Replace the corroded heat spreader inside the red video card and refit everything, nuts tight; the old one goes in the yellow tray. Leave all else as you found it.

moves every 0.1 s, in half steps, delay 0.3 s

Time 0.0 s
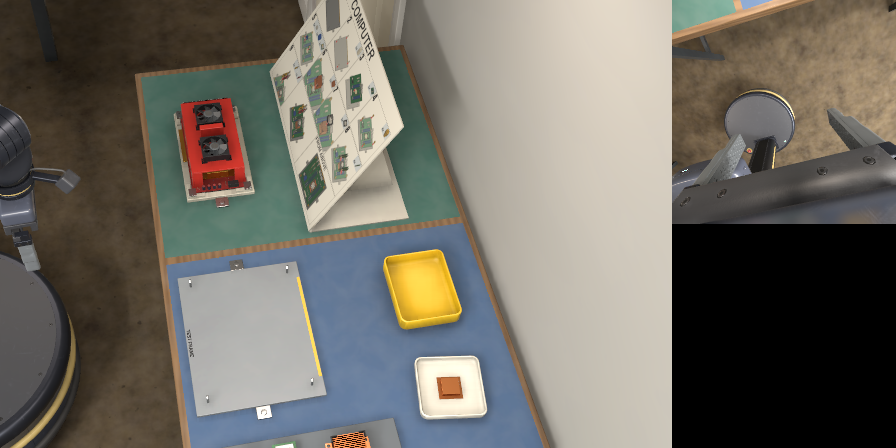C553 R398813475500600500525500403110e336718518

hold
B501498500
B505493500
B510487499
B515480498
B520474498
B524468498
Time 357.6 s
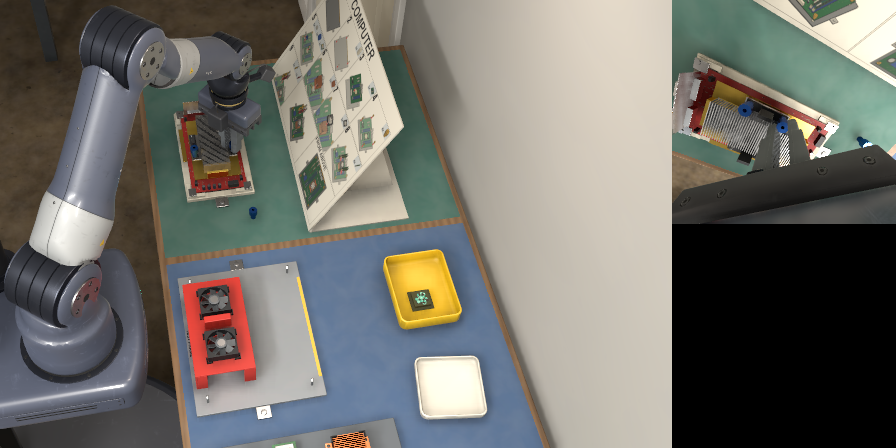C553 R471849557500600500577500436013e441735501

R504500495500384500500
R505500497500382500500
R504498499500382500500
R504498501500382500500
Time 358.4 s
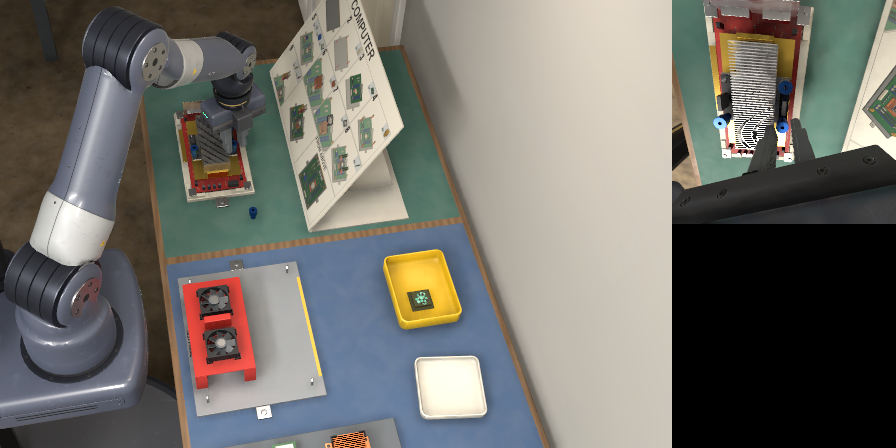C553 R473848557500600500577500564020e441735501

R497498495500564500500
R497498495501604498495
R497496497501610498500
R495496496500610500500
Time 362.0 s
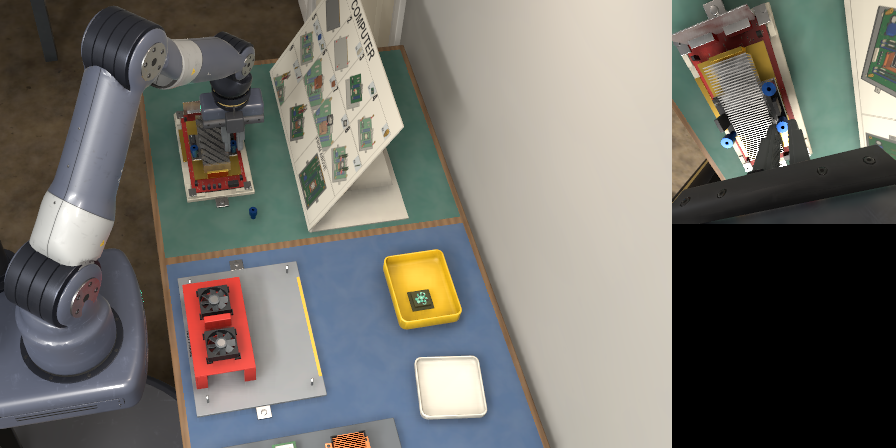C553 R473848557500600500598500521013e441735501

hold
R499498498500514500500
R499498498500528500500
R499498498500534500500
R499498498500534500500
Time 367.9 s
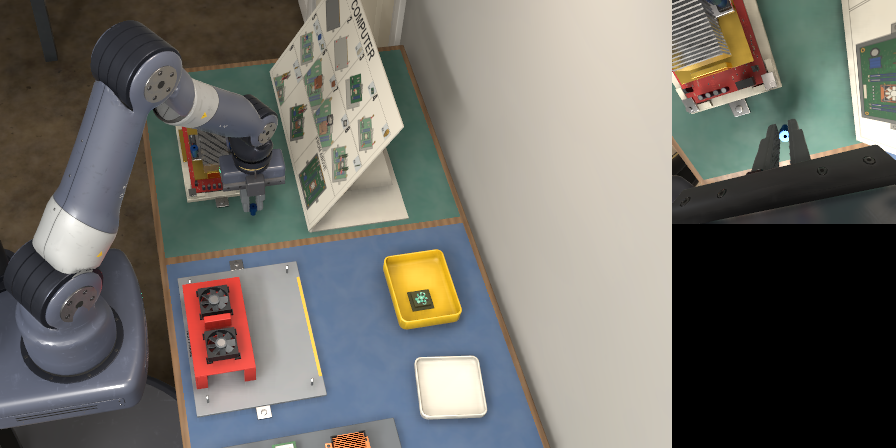C553 R483853525500600500598500521014e447728486

R436486574500448500500
R430498580500444500500
R430500582500444500500
R432498583502444501500
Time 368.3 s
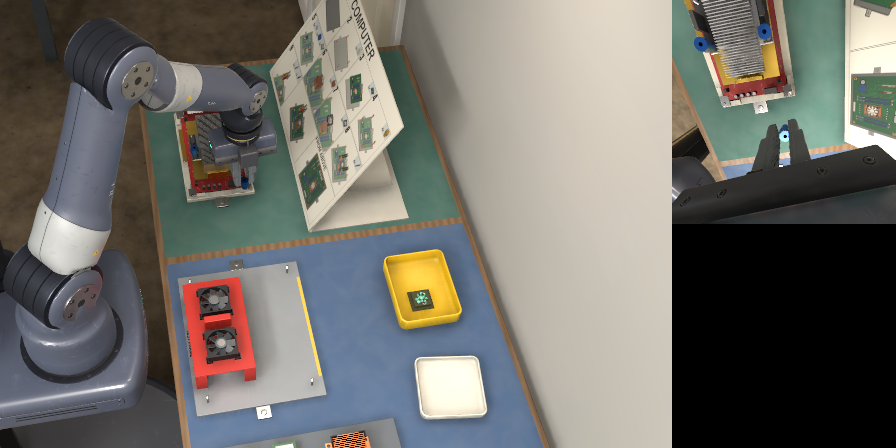C553 R477841533500600500593500537014e439725484

R432500583502444501500
R438504574502448501500
R446512562499456502500
R464518542499470502500
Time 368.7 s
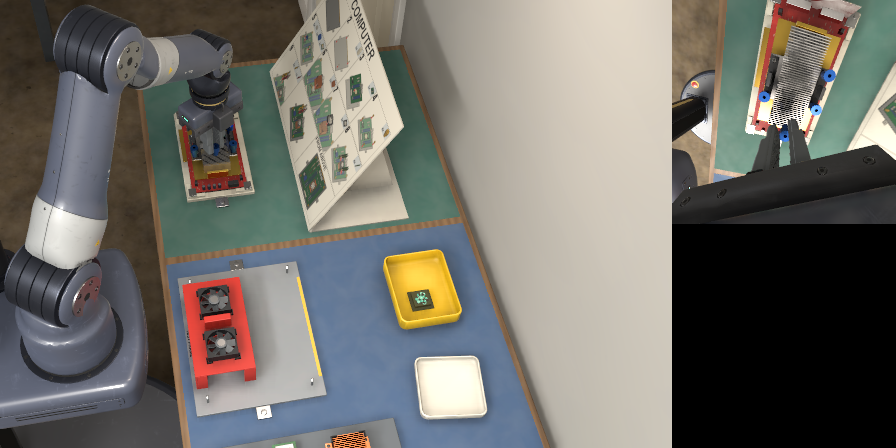C553 R462841552501600500568500573014e434728493

R485524519
R498518501502498501500
R501508496
hold
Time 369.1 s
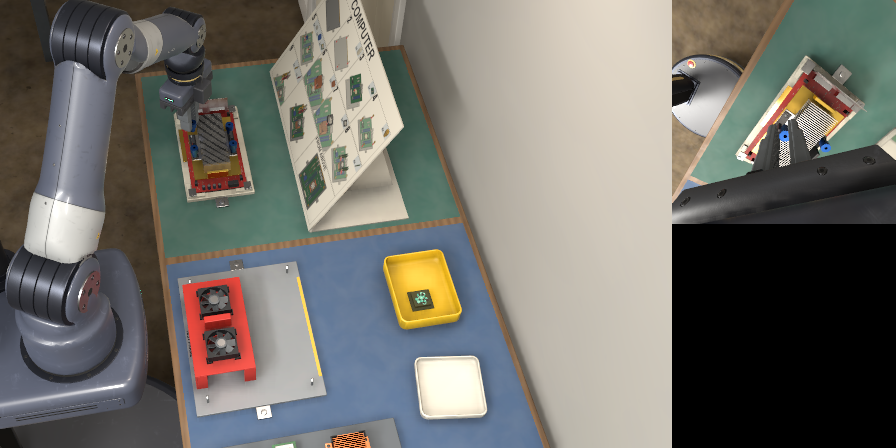C553 R451844566500600499541501591014e430733503

hold
R499502498
R499504498
R501506498
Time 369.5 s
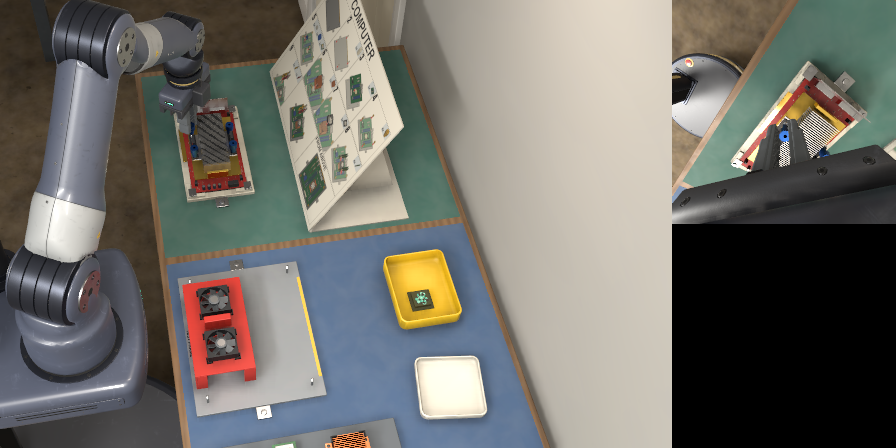C553 R450846566500600500540500592014e430734504

R501508498
R501508498
R501506498501504498500
R500502500501522498500
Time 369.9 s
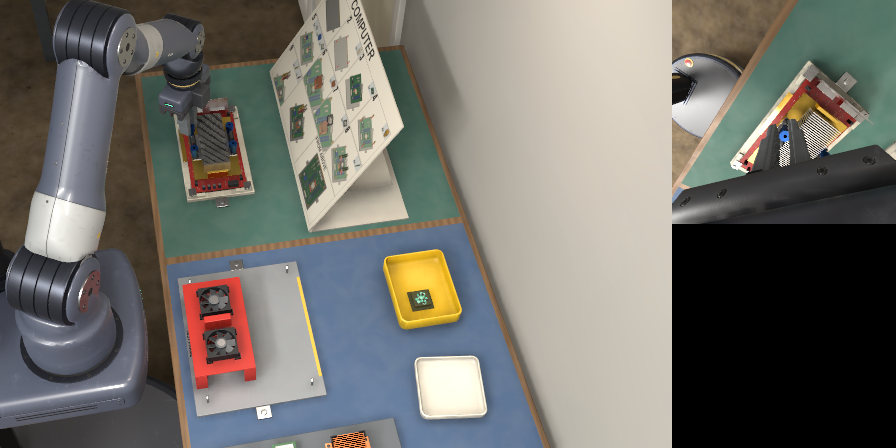C553 R450848566500600500540500592014e430734504

R500500500500544500500
R502500501500572500500
R504500501500594500500
R504500501500608500500
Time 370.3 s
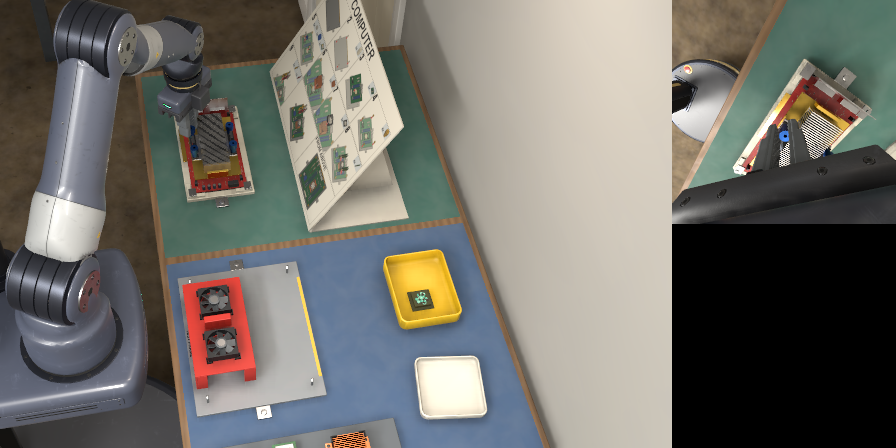C553 R450849566501600500551500586014e430735505

R504500499500614500500
R504500499502616501500
R505500497500616500500
R505500497500616500500
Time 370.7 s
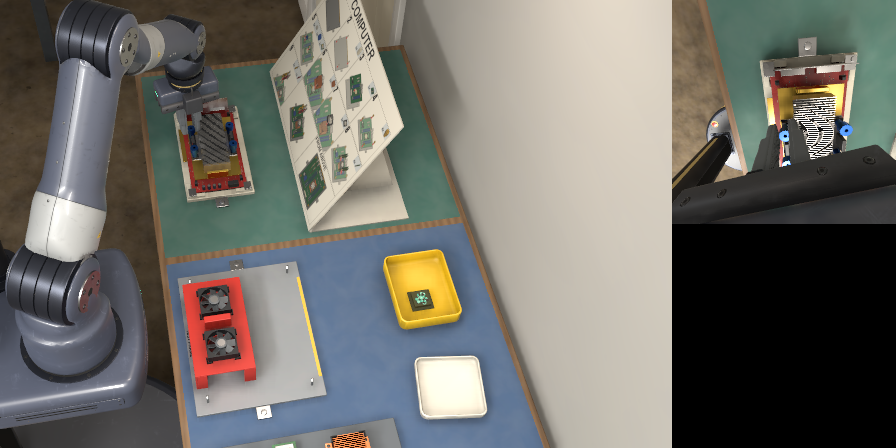C553 R451849567500600500595500531014e431735506

R505500495500608500500
R503500497500568500500
R501500498501524498500
hold
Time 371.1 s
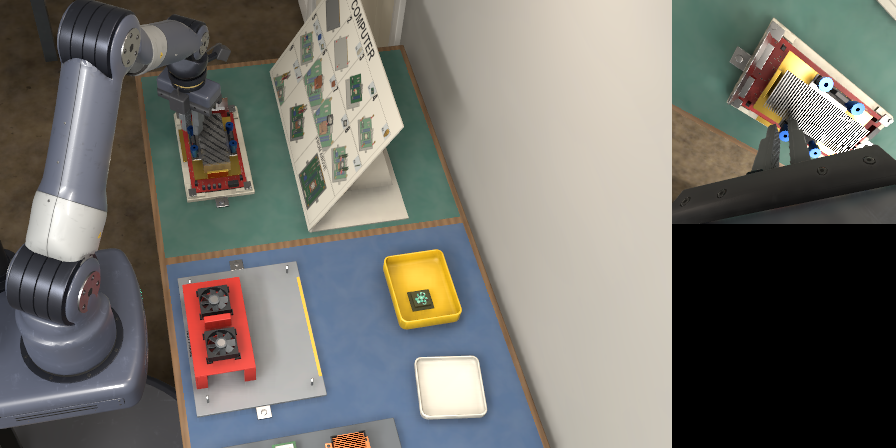C553 R452849567500600500585500447014e432735506

hold
R498500499500452500510
R496498499500406500506
R494496498500390500500
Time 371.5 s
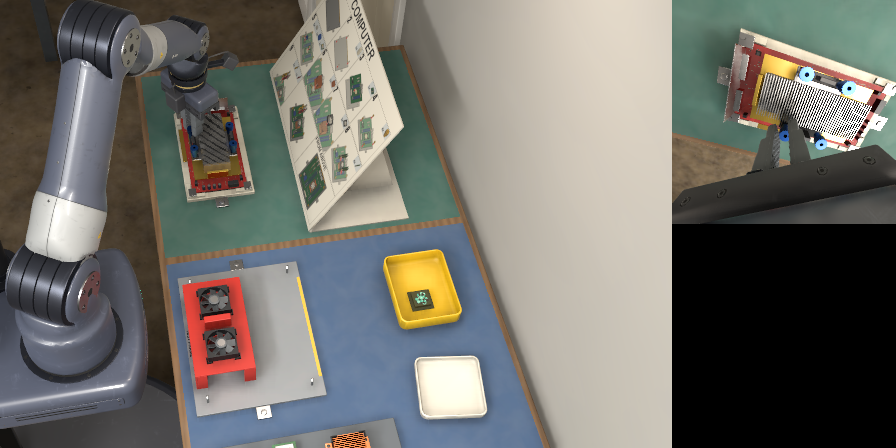C553 R453849567500600500572500431014e432735505

R494496498500390500500
R496498499500390500500
R497500497500390500500
R495500496500390500500
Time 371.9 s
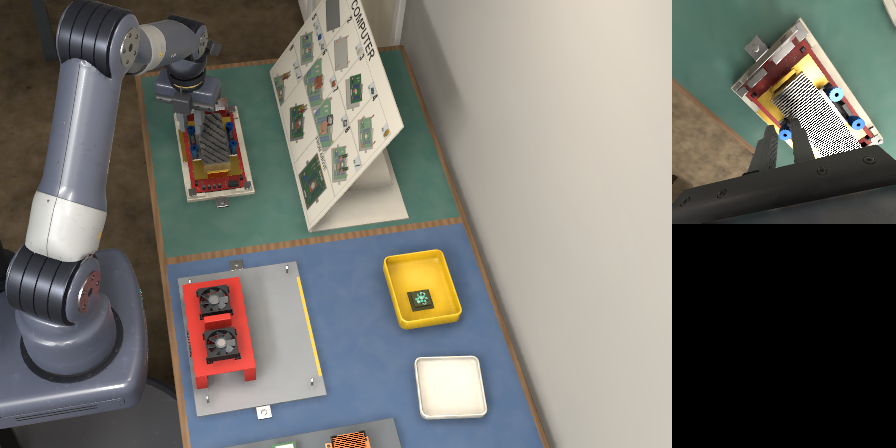C553 R452848567500600500599500490020e431735505

R495498495500390500500
R497498495500390500500
R499498496500408500491
R501500498500486500500
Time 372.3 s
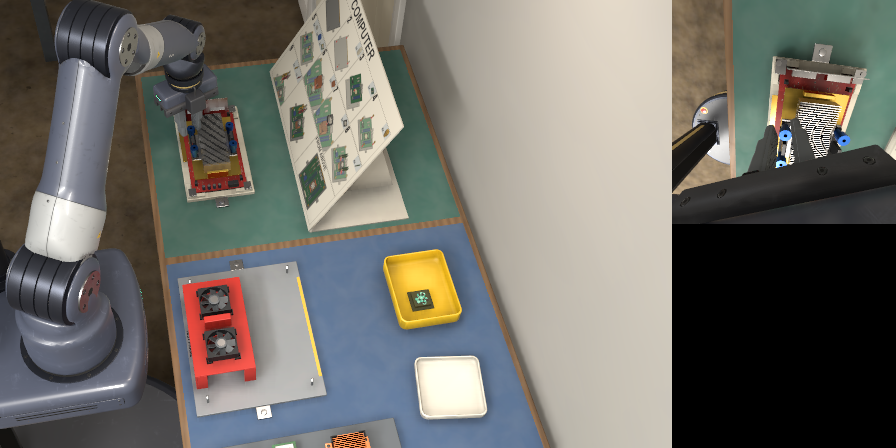C553 R451848567500600500574500567020e431735505

R502500501500572500500
R504500501500610500500
R504500501500618500500
R504500501500618500497
